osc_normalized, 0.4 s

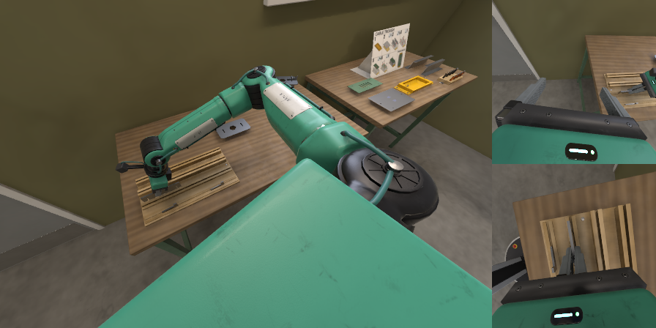R 545 24 60, 7 35 -93, 98 -20 0, 4. L 556 357 299, 72 -28 -63, -40 -92 -5, 110. Base. Head -41 54. Camera 111 -46 630, 45 -39 -81, -65 -76 0

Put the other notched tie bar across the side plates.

[0.000, -0.037, 0.007, -0.003, 0.004, -0.041, 0.99, 0.000, 0.000, 0.000, 0.000, 0.000, 0.000, -1.00, 0.000, 0.000, 0.000, 0.000, 0.000]
